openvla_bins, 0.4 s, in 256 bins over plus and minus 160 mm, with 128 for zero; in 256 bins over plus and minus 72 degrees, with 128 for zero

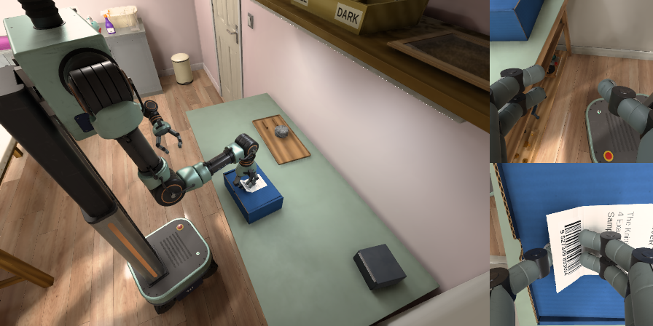R 4 98 1035, 0 69 72, 88 -34 33, 14, tips 0 -17 144, 12 14 145, -12 15 145. L -355 -75 1157, 53 84 -12, -83 49 -25, 49, tips 0 34 145, 12 -32 147, -12 -33 147. Base. Camera 925, -2 -68 -73

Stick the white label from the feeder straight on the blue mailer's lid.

124 130 126 127 127 129 83 128 121 128 128 136 128 128 134 128 128 128 128 128 128 128 101 128 128 128 128 128 128 128 128 128 128 128 128
